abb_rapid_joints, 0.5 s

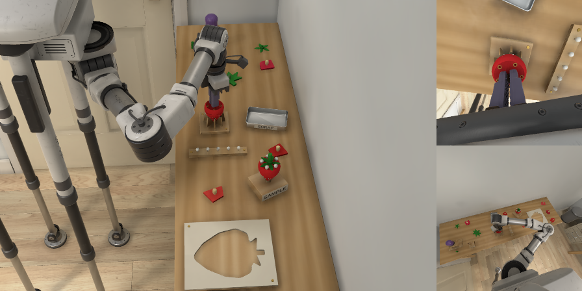R joints 65 95 -77 135 -77 96 -133, 565 22 94, -1 0 -100, 43 -90 -1, 5. Torso joints 607. Base. Camera 603 -1155 1133, -2 69 -72, 100 2 -1
MoveAbsJ [64.5,94.6,-76.9,135.5,-76.8,95.8,-133.1], vmax, fine, tool0;
g_MoveTo 4.7;
Set_torso [606.6];
Set_base [0.0,0.0,0.0];

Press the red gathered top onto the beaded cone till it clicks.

MoveAbsJ [64.4,93.7,-79.0,135.8,-78.7,94.9,-133.1], vmax, fine, tool0;
g_MoveTo 4.1;
Set_torso [605.7];
Set_base [0.0,-0.1,0.0];
